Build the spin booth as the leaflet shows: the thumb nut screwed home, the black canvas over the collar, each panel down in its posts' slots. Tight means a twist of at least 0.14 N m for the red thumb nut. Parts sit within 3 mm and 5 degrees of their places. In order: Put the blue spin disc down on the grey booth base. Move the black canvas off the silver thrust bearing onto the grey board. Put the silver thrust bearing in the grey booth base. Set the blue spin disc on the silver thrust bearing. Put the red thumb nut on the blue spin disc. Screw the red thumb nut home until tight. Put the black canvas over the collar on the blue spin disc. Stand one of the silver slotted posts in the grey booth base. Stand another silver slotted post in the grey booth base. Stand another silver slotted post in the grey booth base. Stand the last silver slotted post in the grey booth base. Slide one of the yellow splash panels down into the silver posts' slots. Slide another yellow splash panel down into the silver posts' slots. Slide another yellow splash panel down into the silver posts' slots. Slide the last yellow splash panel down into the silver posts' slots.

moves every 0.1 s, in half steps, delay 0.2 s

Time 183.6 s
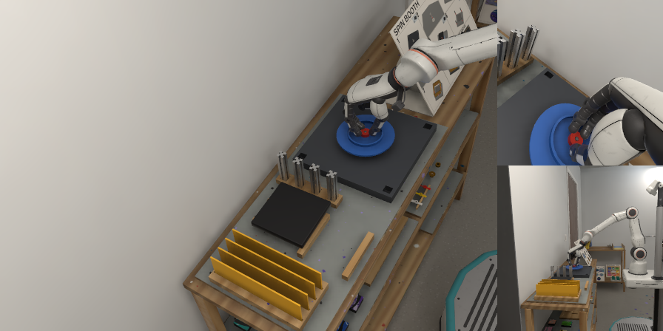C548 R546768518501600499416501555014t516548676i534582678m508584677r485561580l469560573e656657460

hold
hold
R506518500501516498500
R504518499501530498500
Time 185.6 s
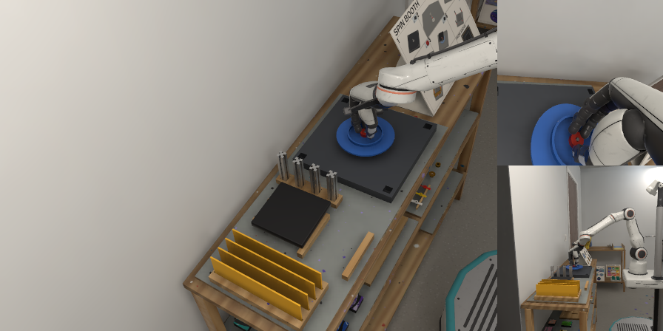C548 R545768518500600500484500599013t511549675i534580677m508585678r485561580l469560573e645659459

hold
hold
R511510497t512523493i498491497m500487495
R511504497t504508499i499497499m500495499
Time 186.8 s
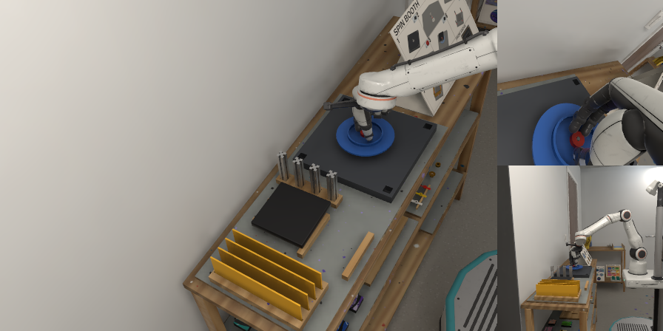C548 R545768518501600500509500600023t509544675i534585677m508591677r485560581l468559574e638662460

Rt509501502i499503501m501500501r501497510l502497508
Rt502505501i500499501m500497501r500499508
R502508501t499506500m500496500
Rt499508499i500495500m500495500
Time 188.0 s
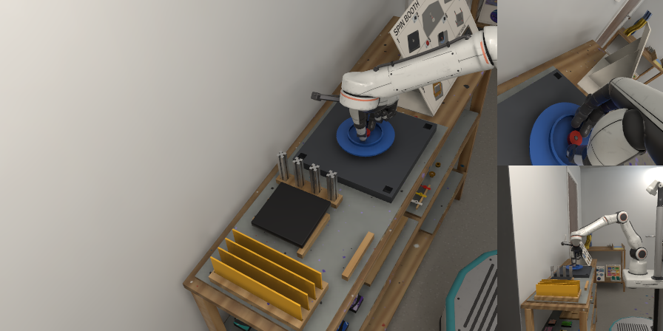C548 R545768518500600500547500588025t520545677i533596678m509588678r486557593l470556584e630666462

R502520501499526496500t502501500i500499500
R504520499499506498500t503511497i500495499m499494498r500500499l500500499
Rt505523492i499489497m499488495r500500496l500500496
Rt505527491i498487497m499487495r500500497l501500497
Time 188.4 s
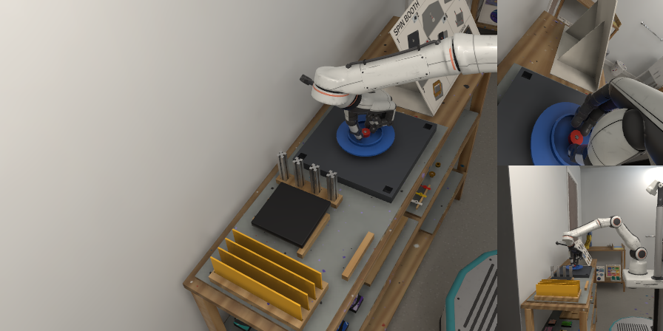C548 R545768518500600500578500563025t519547677i534596678m509590678r486557593l470556584e618674466

R504510501t502510498i500499500m500495499r500501500l501500500
R506500502t499497501i501508502m500501501r500500503l500500503
R506498502t499496501i501508502m500502501
R504498501t499496500i500507501m500503500
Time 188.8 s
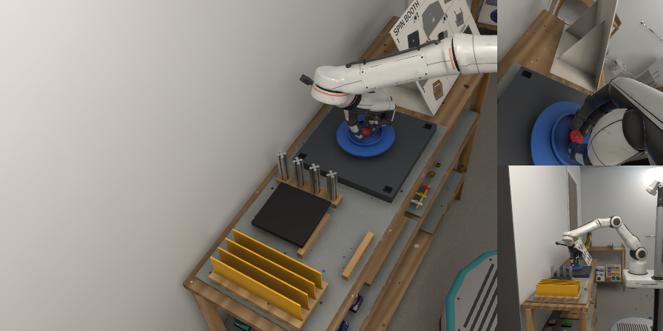C548 R545768518501600499578500563019t519549676i533590677m509589678r486557591l470556582e618675466

Rt499496500i500505500m500504500
R502500501500498500500t500495500i500505500
R504500499500466500500i500504500
R504498499500426500500t500496500i500504500
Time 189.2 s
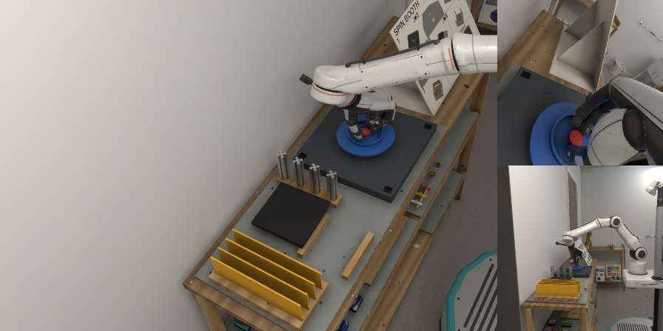C548 R545768518501600499578500562030t519544676i534598678m509593678r486557593l469556584e618675466

R505498497499406502500
R505500497499400502500t499497501
R504498499499400502500t499498501
R506498500499404504500t502497500i500497500
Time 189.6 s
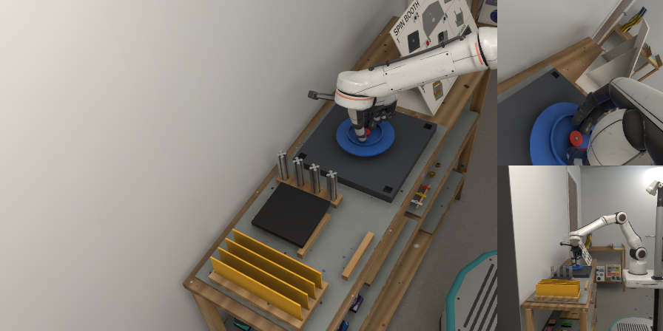C548 R545768518502600499534501594036t519541676i533602678m509594678r486557593l469556584e629667462

R506500500501410504500t503499500
R504498499501424504500i500496501
R504498499499438504500t501500500i500496500
R504500499499444504500i500495500
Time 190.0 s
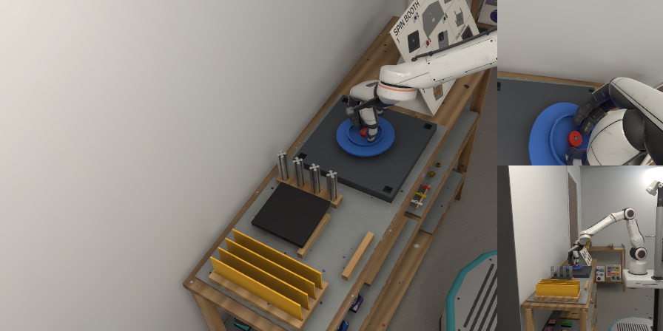C548 R546768518503600499465502594037t521539677i533600678m509594678r486557593l469556584e648658459

R504500501499448502500t500503499i500498499m500499499
R504498501499458502500t500506499i500498500m500497499r500501497l501500497
R504498501499464504500t500504499i500500499m500498499r500500496
R503498503499468504500t500497500i500498500m500501500r500500499l501500500
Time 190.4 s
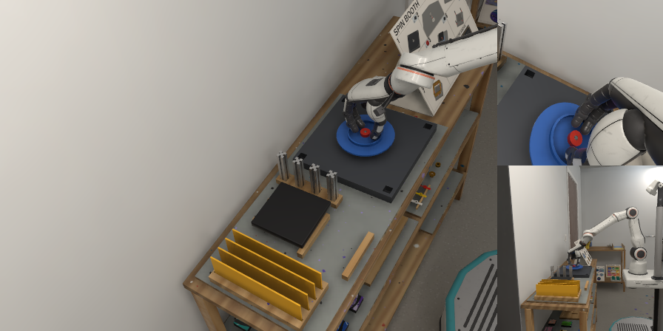C548 R546768518503600499431502572033t521541676i533596678m509593677r486557593l469556584e655657459

R503498503499468502500m500502501r500500503l500500502
R501498502499468502500t500496501m500502501r500500503
R501498502499468502500r500500502
R502498501498476501500l500499501
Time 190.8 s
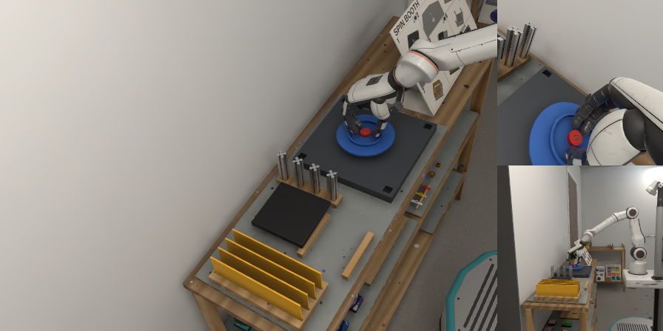C548 R546768518502600500415502552033t521539676i533594678m509594678r486557593l470556584e657656460

hold
hold
Rt500501500i500501500m500499500l501500500
Rt500506500i500496500m500495500
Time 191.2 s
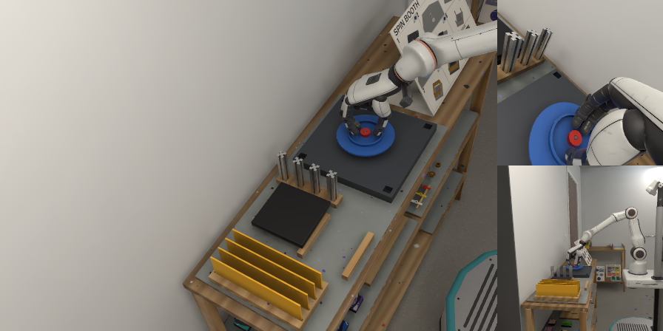C548 R546768518502600499408502540034t521539677i533594678m509594678r486557594l469555585e656657461

R502498501
Rt500505500m500495500
Rt500505500i500496500m500495500
Rt500505500i500496500m500495500
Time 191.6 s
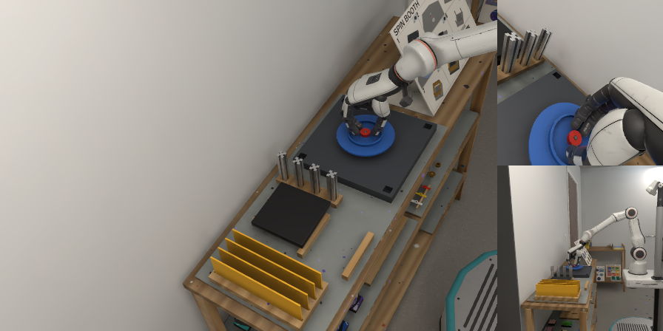C548 R546768518502600499408502540025t521544677i533590678m509589678r486557594l470555585e656657461

Rt500505500i500496500m500495500
Rt500507498m500497498r500500499l500500499
Rt502519493i499492497m500492495r500500496l500501497
Rt503531488i498486495m499486493l501500496
Rt503532487i497485494m499485493r500500496l501501496
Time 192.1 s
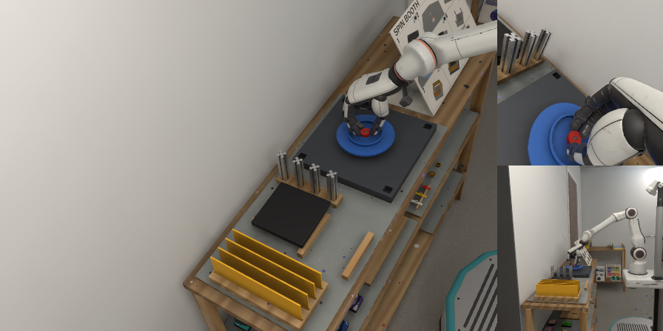C548 R546768518501600499408502540018t521547677i534588678m509586679r486557594l470555585e656657461

Ri497485495m499485494r500500496l501501496
Rr500500496
R500504500m499485493r500501496l500501497
R499512502t503526490i498486495m499485493r500501496l500501497
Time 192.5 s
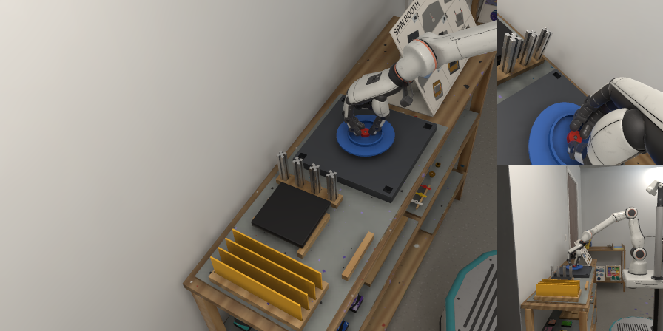C548 R546768518502600499408502540014t521550676i534587677m509585677r486557588l470556580e657657461

R501522498500508500500i499491497m500488494r500501496l500501497
R501522498501520498500
R501522496501528498500t503522491m500488494r499501497l500501497
R501522496501530498500
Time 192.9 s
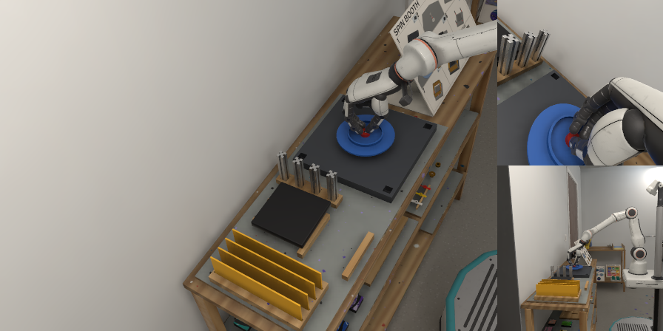C548 R546767518501600499409501542002t521558673i533580675m508582677r486558583l470558576e657656461

R501522496499532498500
R502522499499532498500t506523491i498493498r500502499
R502522499501532498500
R502522499501522498500
